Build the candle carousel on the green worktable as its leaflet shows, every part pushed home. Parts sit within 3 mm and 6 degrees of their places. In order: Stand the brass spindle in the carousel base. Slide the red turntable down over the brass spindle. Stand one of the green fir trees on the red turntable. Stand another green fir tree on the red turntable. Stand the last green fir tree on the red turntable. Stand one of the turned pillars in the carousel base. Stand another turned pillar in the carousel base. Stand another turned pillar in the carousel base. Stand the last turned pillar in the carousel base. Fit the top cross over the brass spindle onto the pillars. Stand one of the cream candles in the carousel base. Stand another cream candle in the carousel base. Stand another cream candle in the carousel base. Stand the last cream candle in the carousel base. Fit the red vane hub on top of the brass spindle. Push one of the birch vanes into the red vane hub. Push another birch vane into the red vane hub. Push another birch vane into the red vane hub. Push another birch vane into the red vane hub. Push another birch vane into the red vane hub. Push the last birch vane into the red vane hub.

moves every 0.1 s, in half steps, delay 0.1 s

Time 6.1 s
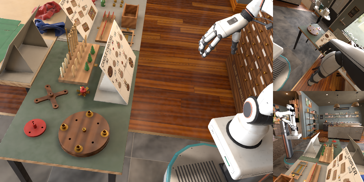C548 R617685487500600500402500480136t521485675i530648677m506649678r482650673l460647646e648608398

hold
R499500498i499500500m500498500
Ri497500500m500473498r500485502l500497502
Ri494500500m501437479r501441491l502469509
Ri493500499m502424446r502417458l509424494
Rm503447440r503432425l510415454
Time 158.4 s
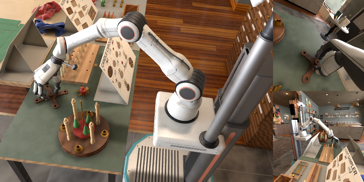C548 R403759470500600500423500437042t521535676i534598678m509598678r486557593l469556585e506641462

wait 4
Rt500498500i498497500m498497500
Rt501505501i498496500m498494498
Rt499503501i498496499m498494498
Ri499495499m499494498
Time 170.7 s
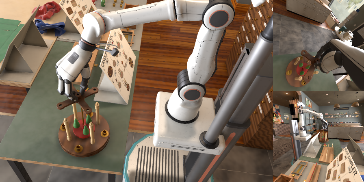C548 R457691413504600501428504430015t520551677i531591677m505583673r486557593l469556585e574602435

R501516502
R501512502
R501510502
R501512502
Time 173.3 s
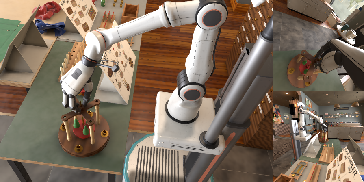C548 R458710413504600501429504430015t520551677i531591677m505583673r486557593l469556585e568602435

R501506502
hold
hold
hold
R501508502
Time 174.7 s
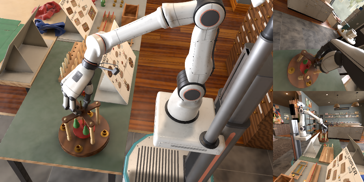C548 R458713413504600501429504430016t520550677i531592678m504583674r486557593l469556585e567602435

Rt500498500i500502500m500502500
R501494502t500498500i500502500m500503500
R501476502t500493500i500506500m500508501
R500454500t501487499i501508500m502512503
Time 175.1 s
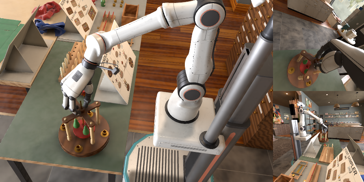C548 R458713413504600501429504430020t520548677i531594678m504585674r486557593l469556585e567602435

R500430500i502506500m503511503
R501418504500502500500i502501500m503506502
R490430524503512498500t500498500i501498500m502501501
R475454547505524497500i500497500
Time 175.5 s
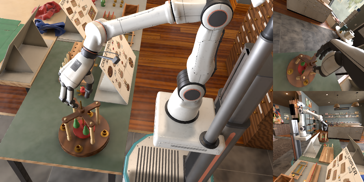C548 R458698414504600501428503431042t521536676i533601678m508598677r486557593l469556585e573602435

R464484563505532494500i500497500m501499501
R460508571505534494500
R455522579507536495500
R454526584507536495500
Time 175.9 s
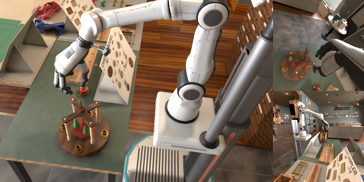C548 R450695428509600503414509450041t521535677i533597678m509597678r486557593l469556585e570602435

R454528590507534495500
R452530591509532496500
R454532590508530497500
R454534590508530497500
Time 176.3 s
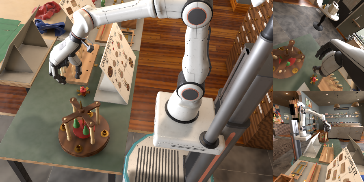C548 R440701447514599504405515474040t521535677i533597678m509597678r486557593l469556585e558603438

R456538593509530499500
R457540592507528500500
R459540591507528500500
R458540589508528501500
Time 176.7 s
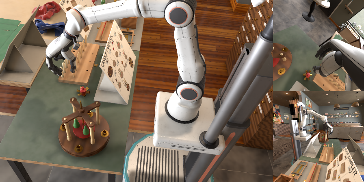C548 R431708464518598504402518494040t521535677i533597678m509597678r486557593l469556585e546607443

R458540589507530503500
R460542588507532503500
R461542587508534501500
R462544584507534500500
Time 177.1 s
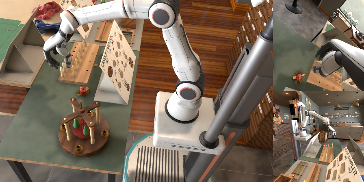C548 R421717483519598502403519517040t521535677i533597678m509597678r486557593l469556585e533613449

R464552580506534501500
R468562572507534503500
R482574547507522503500
R492582520506510501500
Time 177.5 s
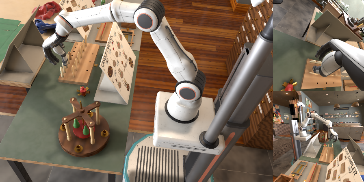C548 R413730502520598500412519544040t521535677i533597678m509597678r486557593l469556585e521623456

R499574506
R500556500
R502528499
R503508498
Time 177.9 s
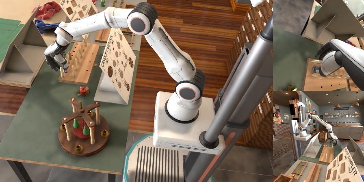C548 R412745504521598501413518547040t521535677i533597678m509597678r486557593l469556585e515629459

hold
hold
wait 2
Rt501505500i500496500m500495500
hold
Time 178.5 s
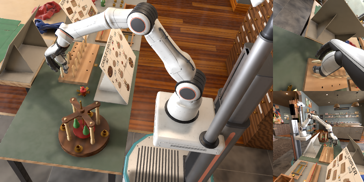C548 R412745504520598501413517547040t521535677i533597678m509597678r486557593l469556585e515629458

Rt500505500i500496500m500495500
Rt500501500i500500501m500499500
Rt500505499i500498500m500497499r499501499l501500498
Rt500501500i500499500m500499500r499501501l501500500
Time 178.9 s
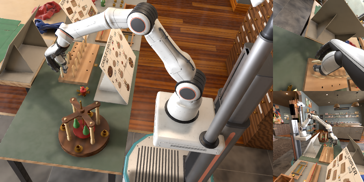C548 R412745504520598501413517547030t521541677i534593678m509592678r486557593l470556585e515629458

Rt500505499i500497499m500497499r500501499l500500499
Rt500499500i500499500m500501500r500500501l500500501
hold
Rm500502501
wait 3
R502498499
hold
hold
Rt500505500i498494498m499494497
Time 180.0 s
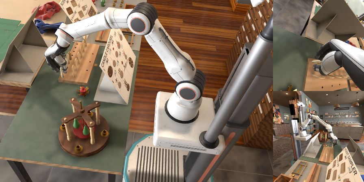C548 R412745504520598501413517547028t521542676i534591678m509591678r486557594l470556585e515629458

hold
Rt500506500i498494498m499494497
Rt500506500i499496499m499494498
Rt501507499i499496499m499495498
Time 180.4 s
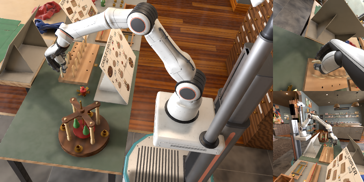C548 R412745504520598501413517547015t522548676i531584676m508585675r486557594l470556585e515629458

Rt501508499i499496499m499495498
Rt501508499i499496499m499495498
Rt501507499i500496499m499495498
Rt500509498m499495498
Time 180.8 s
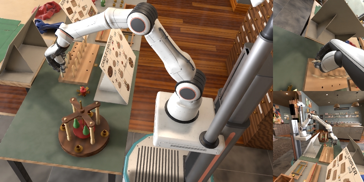C548 R412745504520598501413517547004t522554676i530581675m506579673r486557594l470556585e515629458

Rt500512496i500496499m500495497
Rm501495497
Ri499496499
hold
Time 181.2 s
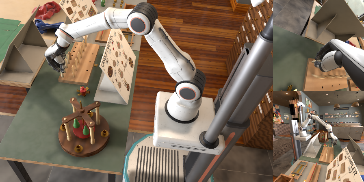C548 R412745504520598501413517547002t523557676i531580675m506579673r486557594l470556585e515629458

R500492500
R500488500
R500484500
R502480499
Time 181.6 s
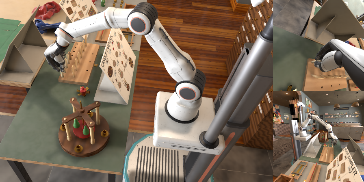C548 R412743504520598501413517546002t523557676i530580675m506579673r486557594l470556585e515628458

R504470499
R505458497
R506442488500498500500
R507432473500494500500
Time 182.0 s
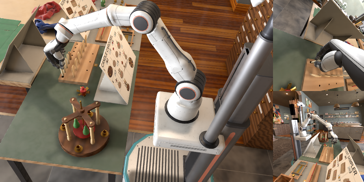C548 R412736503520598501413517546002t523557676i530580675m506579672r486557594l470556585e518626457

R514436444502488499500
R518448416502482499500
R521458402499480498500
R523464398499480498500
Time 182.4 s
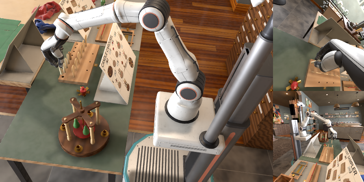C548 R415724489519598505409516537002t523557676i530580675m506579672r486557594l470556585e525618451

R523466398499482498500
R524466397496482498500
R524468397496482498500
R527470397496484498500
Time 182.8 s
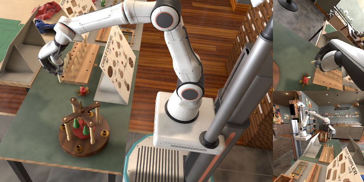C548 R419717470519598507405517526002t523557676i530580675m506579672r486557594l470556585e534612443

R527472397496484501500
R529474396496482501500
R529476396494482499500
R529478396496482498500
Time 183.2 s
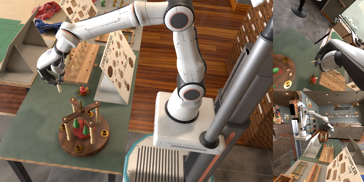C548 R425711448517598508402516513002t523557676i530580675m506579672r486557594l470556585e543607437

R529480393497480500500
R529484396497478502500
R527498404496478501500
R523518419497482500500
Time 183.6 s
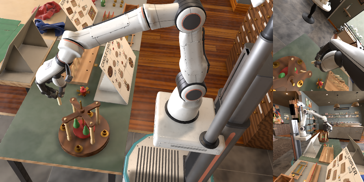C548 R431707423514598510401515496002t523557676i530580675m506579672r486557594l470556585e550605433

R514536451497490500500
R507542483497496500500
R503528500
hold
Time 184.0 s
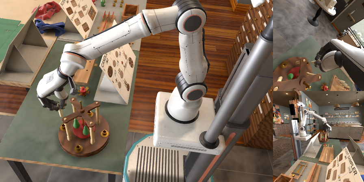C548 R434715414514598511402515489002t523557676i530580675m506579672r486557594l470556585e550605431

hold
R501498502498500501500
hold
R503498500
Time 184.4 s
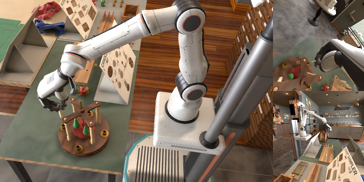C548 R434715414514599510402515489002t523557676i530580675m506579672r486557594l470556585e550605431

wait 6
R501498502
hold
R502498503
hold
hold
R501512502
